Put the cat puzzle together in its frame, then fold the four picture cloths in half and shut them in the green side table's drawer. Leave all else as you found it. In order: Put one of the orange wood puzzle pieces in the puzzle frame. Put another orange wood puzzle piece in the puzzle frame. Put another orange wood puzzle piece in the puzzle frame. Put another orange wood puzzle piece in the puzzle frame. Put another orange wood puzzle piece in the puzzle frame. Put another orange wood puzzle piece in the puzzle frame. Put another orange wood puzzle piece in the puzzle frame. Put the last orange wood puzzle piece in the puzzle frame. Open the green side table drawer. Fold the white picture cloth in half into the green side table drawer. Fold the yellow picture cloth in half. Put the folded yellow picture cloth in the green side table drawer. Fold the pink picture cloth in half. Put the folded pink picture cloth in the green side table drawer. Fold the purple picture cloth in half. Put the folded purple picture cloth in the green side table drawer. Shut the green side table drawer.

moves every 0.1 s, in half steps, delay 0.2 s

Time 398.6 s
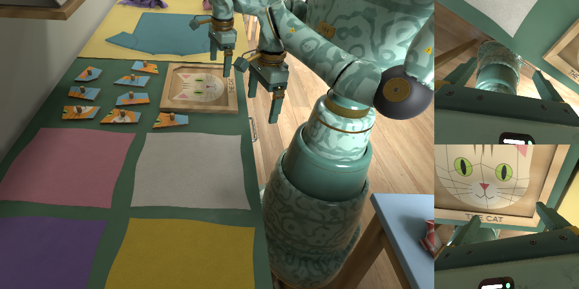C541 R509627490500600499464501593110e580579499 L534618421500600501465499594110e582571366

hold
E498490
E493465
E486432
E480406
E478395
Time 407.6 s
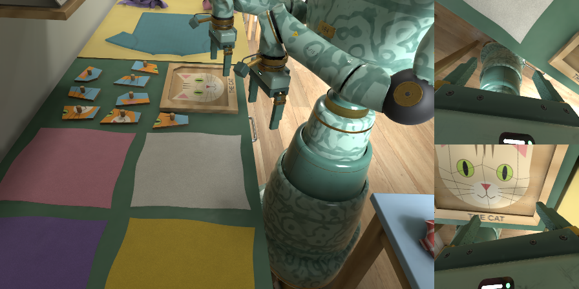C541 R509625488500600499467501595110e579579498 L534618411499600501465499594110e584569359

R500486492500506500500 L496498434
R500486492500506500500 L496498434
R500488492500506500500 L496498434
R502488492500506500500 L496498436
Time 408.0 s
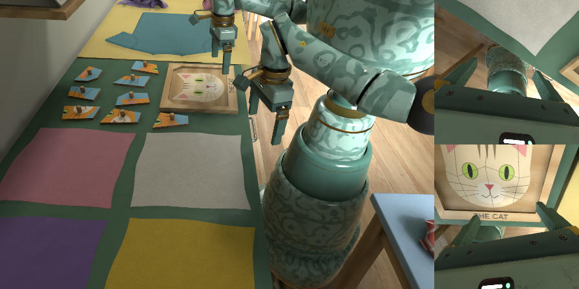C541 R509622486500600499473501596110e579579497 L532617394499600501465499594110e588566349

R500488492500506500500 L496498436
R500488494500508500500 L496498434
R500486492500508500500 L496498434
R502486492500506500500e494500506 L496496434
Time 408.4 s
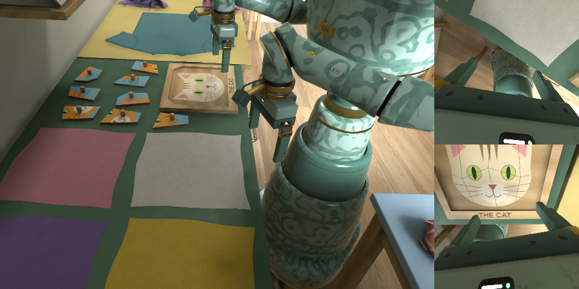C541 R509619485500600499479501598110e578579497 L532617380499600501465499594110e592562341

R500488492500506500500e494500508 L498496434
R500488494500506500500 L496498434
R500488492500506500500 L496498436498500498500
R500488492500506500500 L498498436
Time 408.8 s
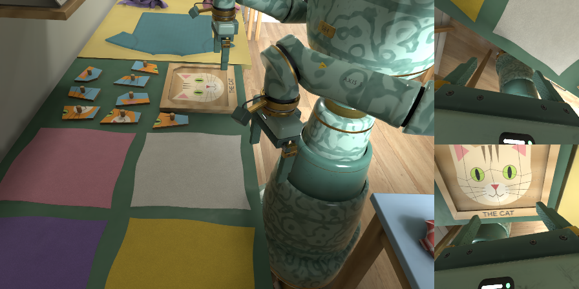C541 R509617483500600500483500599110e577579498 L531616367499600501465499594110e596558334

R500488492500508500500 L496498436500500500500
R500486492500508500500 L496498434
R500486492500506500500 L498498434e512488486
R500488492500506500500 L498496436e510490488
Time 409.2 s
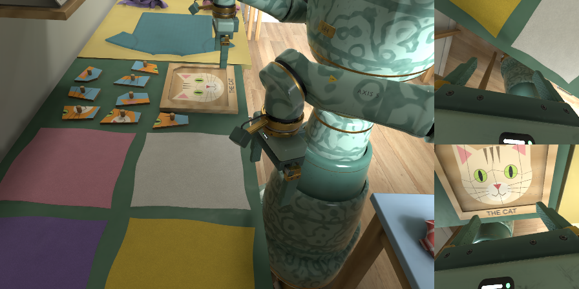C541 R509614481500600500489500599110e576579497 L530616350500600500465500594110e599554330

R502488494500506500500 L496496436
R502488494500506500500 L496496436
R500488492500506500500 L498498434
R500488492500506500500 L496498436
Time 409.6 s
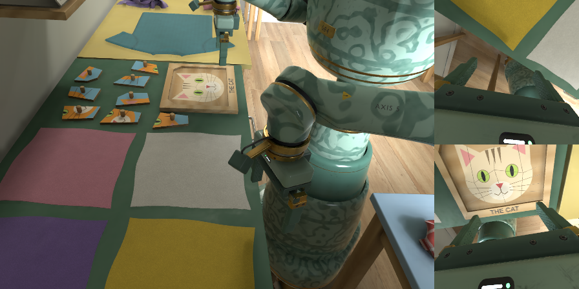C541 R509611480500600500493500600110e575580498 L529616338500600501465499594110e600551327

R500490494500506500500 L496498448
R500492496500504500500 L498496464
L500498482
R500498500
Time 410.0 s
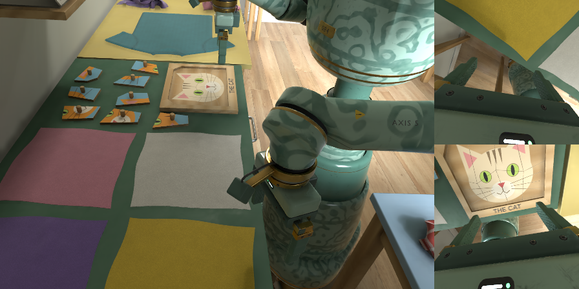C541 R509609478499600500497500600110e574580498 L529615326500600500465500594110e600549325

hold
hold
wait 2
B502499500
B507498500
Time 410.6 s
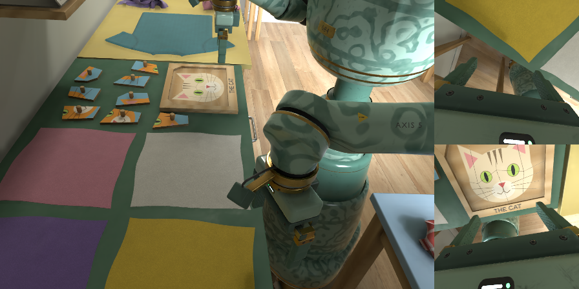C541 R509609478500600500497500600110e573580499 L529615326500600500465500594110e600549325

B513496500
B519493500
B524492500
B525492500
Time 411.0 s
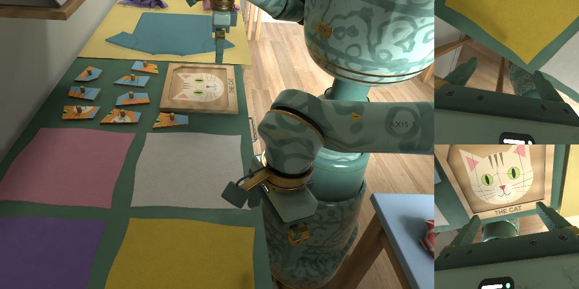C541 R505609478499600500497500600110e567580499 L525615326499600500465500594110e595549325

B525491500
B522492500
B517494500
B511496500
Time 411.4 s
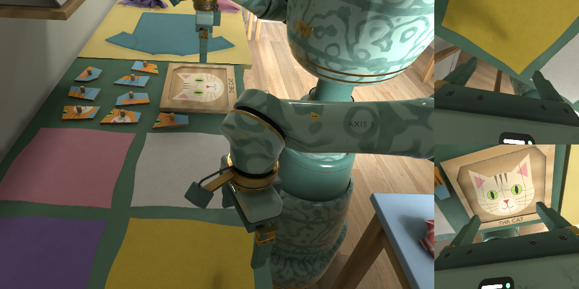C541 R493609478500600500497500600110e556580498 L513615325500600500465500594110e583549324

hold
hold
R490506502500496500497
R474514506500492500490
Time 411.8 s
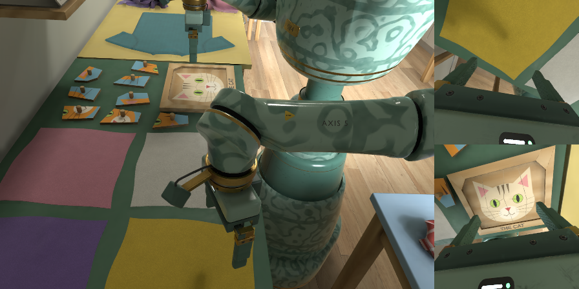C541 R489609478500600500497500600110e553580498 L509615325500600500465500594110e580549324

R460522508500488500500
R450528510500484500497
R446530512500482500500
R444530512500482502495e458496492
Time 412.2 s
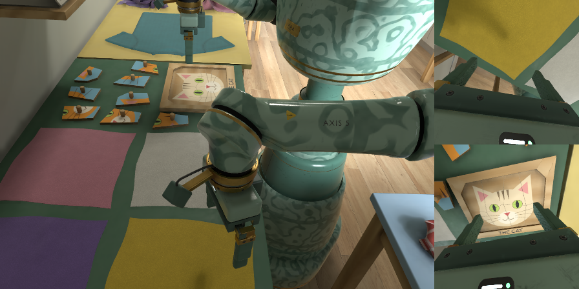C541 R480614479500600500488500599097e548580494 L509615325500600500465500594110e580549324

R444530512500482502500
R444530514500482502493
R444530510500484502500
R444532508500484500493
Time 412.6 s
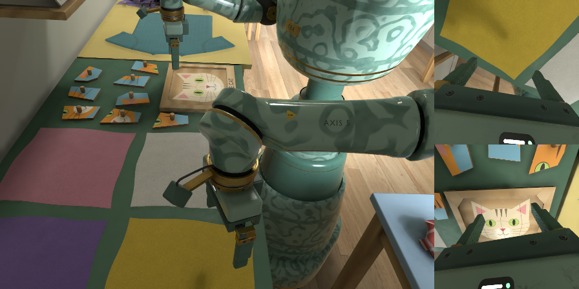C541 R468621482500600500474500597085e538578492 L509615325500600500465500594110e581549324

R444532506500484500500
R446530504500486502497
R456524502500490502500
R468516502500492502500e472492502
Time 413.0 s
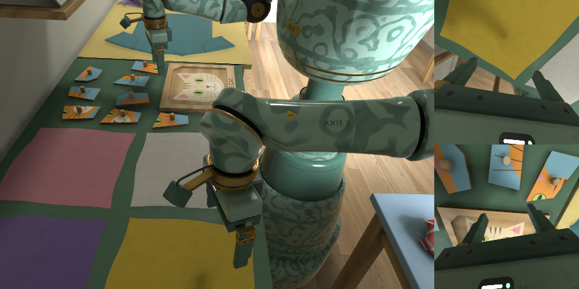C541 R456628483501600500464500593075e527576490 L509615325500600500465500594110e581549324

R484508502
hold
hold
hold
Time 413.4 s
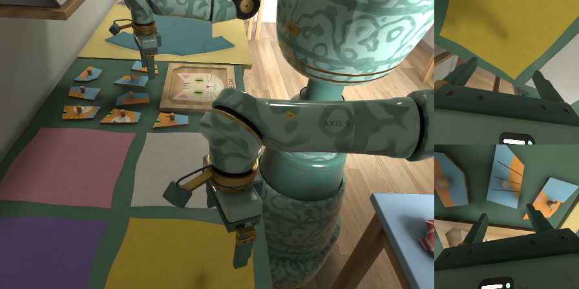C541 R451631483501600500460500592075e523574490 L509615325500600500465500594110e581549324

R492502500500500500495
R482504498500500500484
R472508494
R464510492500500502488
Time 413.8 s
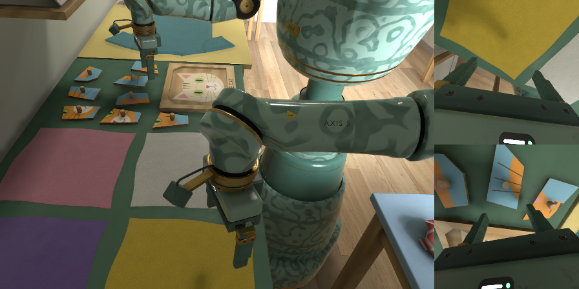C541 R450631483500600500460500592059e521574489 L509615325500600500465500594110e581549324

R462512492500502502500
R464514494500502502493
R474514496
R484512498
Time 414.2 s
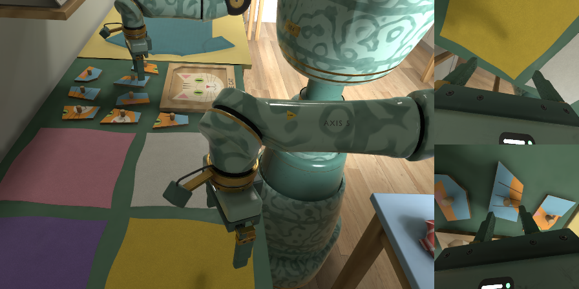C541 R441635481500600500461500592040e513569486 L509615325500600500465500594110e581549324

R492508500
hold
hold
hold
